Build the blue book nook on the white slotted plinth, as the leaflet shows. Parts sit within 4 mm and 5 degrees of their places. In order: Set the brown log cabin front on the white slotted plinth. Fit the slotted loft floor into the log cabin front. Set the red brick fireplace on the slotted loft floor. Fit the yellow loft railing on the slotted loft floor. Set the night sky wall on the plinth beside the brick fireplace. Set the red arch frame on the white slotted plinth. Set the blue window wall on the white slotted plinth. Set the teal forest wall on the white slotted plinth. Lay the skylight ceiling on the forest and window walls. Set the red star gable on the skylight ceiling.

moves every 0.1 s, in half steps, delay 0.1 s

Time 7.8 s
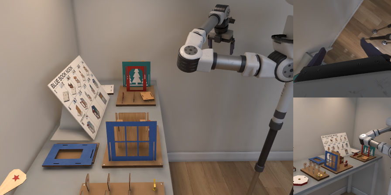C527 R602579552522590536578506438110e544564463

hold
B501499501
B502495504
B504490509
B506484514
B508479518
B510475522
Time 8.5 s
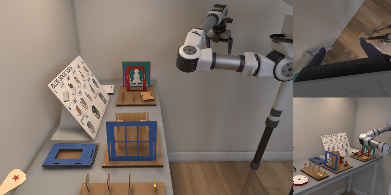C527 R599579554521590537580506440110e542564463

B512471526
B514467529
B516464532
B517462534
B518459536
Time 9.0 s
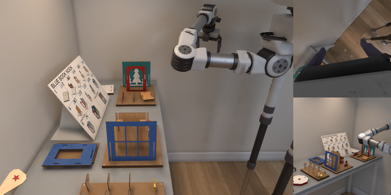C527 R584579561518590539585506448110e537564465

B518458538
B519457539
B519457539
B519456539
B518457538
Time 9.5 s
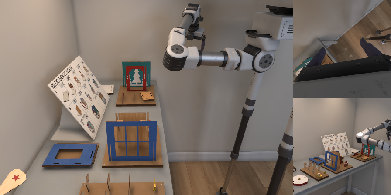C527 R562579568512590541592506460110e529564466

B517459536
B517461534
B516464533
B514467530
B512471526
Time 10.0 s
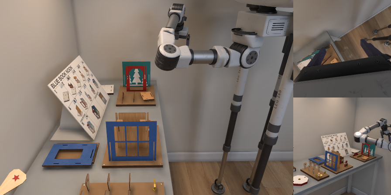C527 R541579573507591542596506473110e521564467

B511475522
B509479519
B507484515
B504489510
B502494505
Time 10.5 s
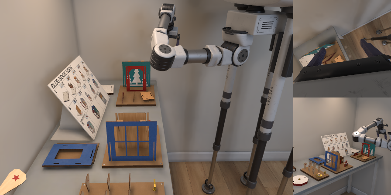C527 R528580574503591542598506480110e517564467

hold
hold
hold
R495500482500494500500
R489502462501488498500
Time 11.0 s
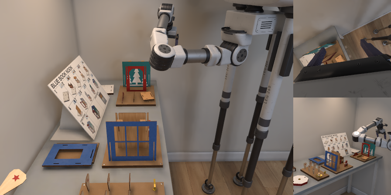C527 R527579574503590542598506481110e516564467

R481508437503480499500
R478512421503474499500
R474518411503468499500
R474522409503464499500
R474524409503462499500e567538419
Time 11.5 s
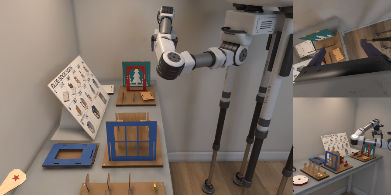C527 R522582557495590544600505501110e526569450

R473524410503464499500
R473524413503464499500
R475526414503464499500
R478526414503464499500
R479524415503462499500
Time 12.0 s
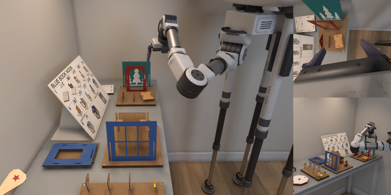C527 R514588533480588543594504534110e545579430

R478524416504462501500
R478526416503464502500
R479526415502464501500e577540474
R479526415502464501500
R479526415503462502500
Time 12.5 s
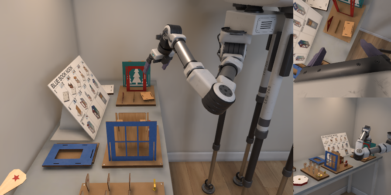C527 R509595511466586537577503564110e566589420

R479526415503462502500
R482526414502464501500
R480528413502464501500
R480528410502462504500
R480528410502462504500
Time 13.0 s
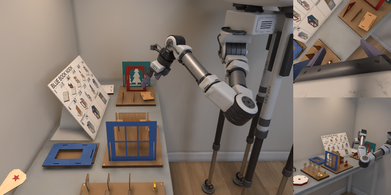C527 R503602488454585526552502586110e586597417

R480530410501464503500
R480534410502464501500
R478536409501464503500
R479536412501464503500e532532514
R480536425501468503500e522530514
